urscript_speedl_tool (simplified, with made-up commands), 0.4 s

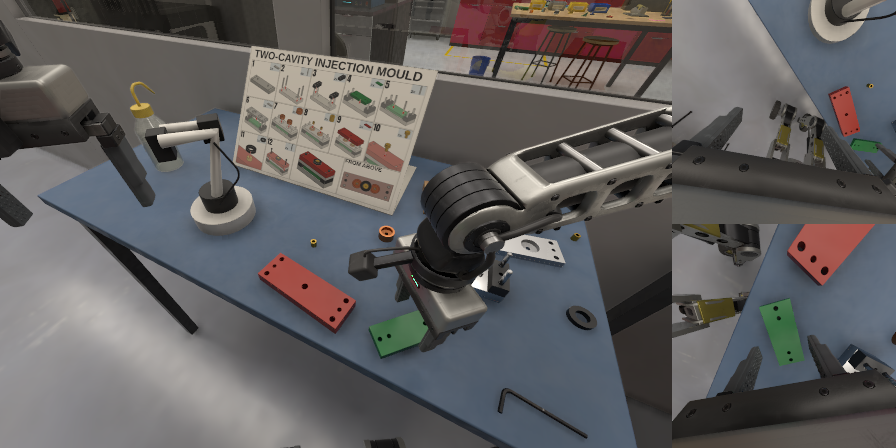R 112 359 167, 0 100 0, -28 0 96, 64. L -269 182 212, 0 100 0, 97 0 26, 110. Base. Camera 1253, 0 71 70, 100 0 0

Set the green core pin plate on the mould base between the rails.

right: speedl(in_tool([0.004, 0.002, 0.005, 0.01, 0.00, -0.06]), a=5)
right: rq_move(106)
left: speedl(in_tool([0.000, 0.000, 0.000, 0.00, 0.00, 0.00]), a=5)
left: rq_move(0)
set_base([0.000, 0.000, 0.000])
